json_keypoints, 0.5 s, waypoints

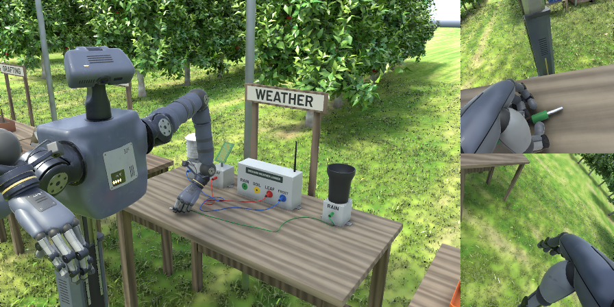R 375 -437 399, 0 0 -100, 100 0 0, 96, tips 15 -12 123, 21 106 124, 4 106 125, -13 107 122, -28 104 102. L -7 461 5, -41 -3 -91, -6 100 0, 13, tips 17 -27 107, 17 -67 108, 6 -44 74, -10 -40 66, -21 -39 59. Base. Camera 914 -845 807, -43 84 -32, 89 46 0
{"right": {"points": [374.6, -436.7, 519.2, 316.6, -436.6, 399.2, 432.6, -436.6, 399.2], "thumb": [14.9, -12.1, 123.1], "index": [21.1, 105.7, 124.2], "middle": [3.9, 106.3, 125.3], "ring": [-12.5, 106.7, 121.6], "little": [-28.2, 104.4, 102.2]}, "left": {"points": [41.9, 464.4, 114.5, -8.3, 477.4, 5.0, -6.2, 444.3, 5.1], "thumb": [17.2, -27.3, 106.7], "index": [17.4, -67.0, 107.8], "middle": [6.4, -43.7, 74.2], "ring": [-10.0, -40.0, 65.8], "little": [-21.5, -38.5, 59.1]}, "base": [0.0, 0.0, 0.000]}

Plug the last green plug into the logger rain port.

{"right": {"points": [374.7, -436.5, 519.2, 316.7, -436.6, 399.2, 432.7, -436.5, 399.2], "thumb": [14.9, -12.0, 123.1]}, "left": {"points": [42.2, 464.3, 105.1, -8.0, 476.2, -4.4, -6.0, 445.3, -4.3], "thumb": [17.3, -29.9, 106.4], "index": [17.4, -64.5, 107.7], "middle": [6.5, -44.0, 73.6], "ring": [-10.0, -40.0, 65.9], "little": [-20.7, -38.6, 58.8]}, "base": [0.1, 0.0, 0.000]}
